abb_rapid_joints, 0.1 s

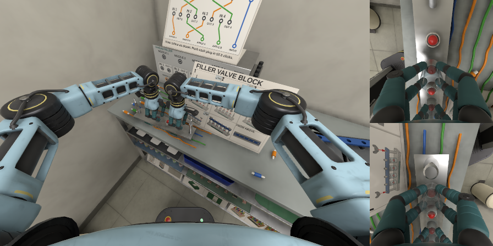R joints 84 4 -93 67 -95 85 89, 507 29 62, 0 -1 -100, -91 42 0, 15, tips 18 -15 131, 19 15 131, -19 16 131, -19 -17 130. L joints 85 28 -93 74 -93 83 21, 558 141 62, 1 0 -100, 90 -43 0, 16, tips 19 16 130, 19 -16 130, -19 -16 130, -19 16 130. Torso joints 710. Base. Head 0 52. Camera 130 1 553, 61 0 -79, 0 -100 0
T_ROB_R: MoveAbsJ [83.7,4.2,-93.1,67.4,-94.8,84.6,88.6], vmax, fine, tool0;
T_ROB_R: g_MoveTo 14.6;
T_ROB_R: Set_thumb [18.4,-15.5,130.9];
T_ROB_R: Set_index [18.6,15.3,130.7];
T_ROB_R: Set_middle [-18.6,15.7,130.6];
T_ROB_R: Set_ring [-18.6,-16.6,130.3];
T_ROB_L: MoveAbsJ [84.6,27.7,-93.3,73.8,-93.5,82.9,21.0], vmax, fine, tool0;
T_ROB_L: g_MoveTo 15.5;
T_ROB_L: Set_thumb [18.9,16.0,130.3];
T_ROB_L: Set_index [18.6,-15.7,130.0];
T_ROB_L: Set_middle [-18.6,-16.0,130.2];
T_ROB_L: Set_ring [-18.6,16.0,130.1];
Set_torso [709.9];
Set_base [0.0,0.0,0.0];
Set_head [0.0,52.0];

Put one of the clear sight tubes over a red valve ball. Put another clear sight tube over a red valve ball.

T_ROB_R: MoveAbsJ [83.6,4.2,-93.2,67.2,-94.8,84.6,88.5], vmax, fine, tool0;
T_ROB_R: g_MoveTo 0.0;
T_ROB_R: Set_thumb [17.9,-9.5,128.9];
T_ROB_R: Set_index [20.1,4.8,126.7];
T_ROB_R: Set_middle [-17.1,5.7,127.1];
T_ROB_R: Set_ring [-17.1,-6.6,126.3];
T_ROB_L: MoveAbsJ [84.6,27.7,-93.3,73.7,-93.4,82.9,21.0], vmax, fine, tool0;
T_ROB_L: g_MoveTo 0.9;
T_ROB_L: Set_thumb [17.9,11.0,128.3];
T_ROB_L: Set_index [20.6,-7.7,126.5];
T_ROB_L: Set_middle [-16.6,-7.5,126.8];
T_ROB_L: Set_ring [-16.6,8.0,126.6];
Set_base [0.0,0.1,0.0];
